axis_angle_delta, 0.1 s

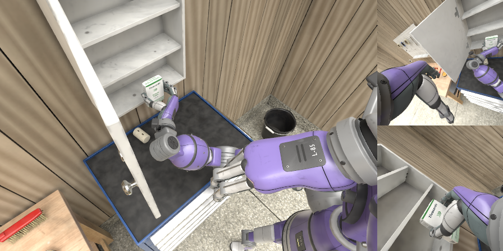R 545 -403 1341, 71 -71 0, -71 -71 0, 67, tips 15 7 125, 21 89 125, 4 88 125, -13 88 122. L 291 -5 1579, 0 0 -100, -100 0 0, 96, tips 15 12 123, 21 -106 124, 4 -106 125, -13 -107 122. Camera 387 125 1909, 4 -56 -82, -100 -8 0

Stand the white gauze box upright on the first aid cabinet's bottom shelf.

right position: 0.4 -0.5 0.0; rotation: -0.55 0.63 0.55 0.1; gripper: 5.2; thumb: 0.0 1.3 0.0; index: 0.0 -0.7 0.0; middle: 0.0 -0.5 -0.1; ring: 0.0 -0.2 0.0
left position: 0.0 0.0 0.0
